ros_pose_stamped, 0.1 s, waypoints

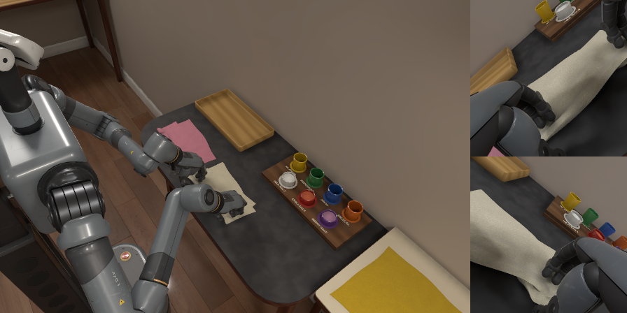R 451 -258 17, 4 1 -100, 100 -2 4, 40, tips 16 19 123, 26 75 125, 6 75 125, -13 40 67. L 423 -77 19, -7 0 -100, -100 1 7, 40, tips 17 -18 124, 26 -74 125, 6 -75 125, -13 -40 67. Base. Camera 78 -755 965, 42 53 -74, 82 -58 4
right_pose: {position: {x: 0.4511, y: -0.2576, z: 0.0175}, orientation: {x: 0.714, y: 0.700, z: 0.018, w: 0.013}}
right_gripper: {position: 0.0397}
right_thumb: {thumb_x: 0.0165, thumb_y: 0.0187, thumb_z: 0.1235}
right_index: {index_x: 0.0261, index_y: 0.0750, index_z: 0.1247}
right_middle: {middle_x: 0.0056, middle_y: 0.0748, middle_z: 0.1245}
right_ring: {ring_x: -0.0131, ring_y: 0.0402, ring_z: 0.0667}
left_pose: {position: {x: 0.4227, y: -0.0775, z: 0.0186}, orientation: {x: 0.701, y: -0.712, z: -0.023, w: 0.026}}
left_gripper: {position: 0.0400}
left_thumb: {thumb_x: 0.0169, thumb_y: -0.0182, thumb_z: 0.1236}
left_index: {index_x: 0.0260, index_y: -0.0745, index_z: 0.1245}
left_middle: {middle_x: 0.0056, middle_y: -0.0748, middle_z: 0.1245}
left_ring: {ring_x: -0.0131, ring_y: -0.0402, ring_z: 0.0668}
base: {forward: 0.0000, left: 0.0000, turn_left: 0.000}

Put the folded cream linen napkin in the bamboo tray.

right_pose: {position: {x: 0.4512, y: -0.2580, z: 0.0157}, orientation: {x: 0.714, y: 0.700, z: 0.018, w: 0.012}}
right_gripper: {position: 0.0396}
right_thumb: {thumb_x: 0.0172, thumb_y: 0.0179, thumb_z: 0.1229}
right_index: {index_x: 0.0265, index_y: 0.0753, index_z: 0.1247}
right_ring: {ring_x: -0.0133, ring_y: 0.0402, ring_z: 0.0666}
left_pose: {position: {x: 0.4309, y: -0.0776, z: 0.0186}, orientation: {x: 0.701, y: -0.712, z: -0.023, w: 0.023}}
left_gripper: {position: 0.0402}
left_thumb: {thumb_x: 0.0170, thumb_y: -0.0182, thumb_z: 0.1236}
left_index: {index_x: 0.0265, index_y: -0.0752, index_z: 0.1246}
left_middle: {middle_x: 0.0056, middle_y: -0.0750, middle_z: 0.1248}
left_ring: {ring_x: -0.0133, ring_y: -0.0400, ring_z: 0.0658}
